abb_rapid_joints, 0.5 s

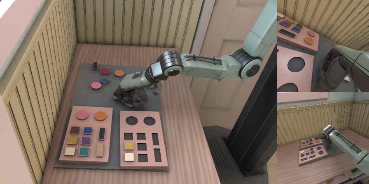R joints -9 6 100 -24 -77 40, 608 16 14, 0 -1 -100, 85 -53 1, 13, tips 23 33 128, 23 78 130, 8 52 85, -13 49 76. Torso joints 631. Camera 782 713 706, -21 -73 -65, -98 20 9
MoveAbsJ [-9.1,5.9,100.1,-24.2,-77.2,40.1], vmax, fine, tool0;
g_MoveTo 13.3;
Set_thumb [22.7,32.9,128.1];
Set_index [23.4,78.0,129.8];
Set_middle [8.0,52.5,85.0];
Set_ring [-13.1,48.5,75.6];
Set_torso [631.4];

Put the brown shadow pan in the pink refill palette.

MoveAbsJ [-13.9,6.4,104.6,-17.9,-74.3,35.8], vmax, fine, tool0;
g_MoveTo 10.2;
Set_thumb [23.0,33.7,127.4];
Set_index [23.7,74.3,129.2];
Set_middle [8.0,53.1,78.5];
Set_ring [-13.1,49.8,70.5];
